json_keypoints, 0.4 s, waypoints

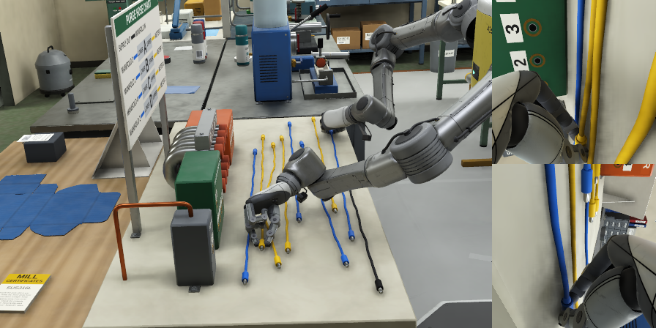R 490 -431 13, 0 -82 -57, 100 -3 4, 1, tips 16 37 135, 18 60 136, 7 47 74, -11 44 65. L 736 345 13, 4 82 -57, -100 2 -5, 1, tips 16 -37 135, 18 -60 135, 7 -47 73, -11 -44 64. Base. Camera 703 1627 724, 4 -93 -37, -100 -2 -5
{"right": {"points": [490.0, -332.6, 81.2, 479.3, -430.9, 12.4, 499.9, -431.6, 13.3], "thumb": [16.2, 36.9, 134.7], "index": [17.7, 60.5, 135.6], "middle": [6.8, 46.8, 73.5], "ring": [-11.1, 43.9, 65.0]}, "left": {"points": [730.4, 246.1, 81.3, 725.3, 344.9, 12.6, 746.0, 344.5, 13.5], "thumb": [16.2, -36.6, 135.1], "index": [17.6, -60.1, 135.4], "middle": [6.7, -47.2, 72.5], "ring": [-10.7, -44.1, 64.0]}, "base": [0.0, 0.0, 0.000]}

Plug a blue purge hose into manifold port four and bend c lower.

{"right": {"points": [491.5, -363.7, 93.3, 481.4, -461.6, 23.9, 501.4, -462.2, 24.8], "thumb": [17.3, 62.2, 124.5], "index": [21.5, 36.6, 124.5], "middle": [6.9, 46.9, 68.8], "ring": [-11.1, 45.5, 61.0]}, "left": {"points": [730.1, 257.1, 93.8, 725.6, 355.6, 24.7, 745.6, 355.2, 25.7], "thumb": [19.2, -64.7, 125.1], "index": [21.6, -37.1, 125.4], "middle": [6.7, -48.2, 67.7], "ring": [-10.8, -45.1, 61.0]}, "base": [0.1, -0.1, 0.000]}
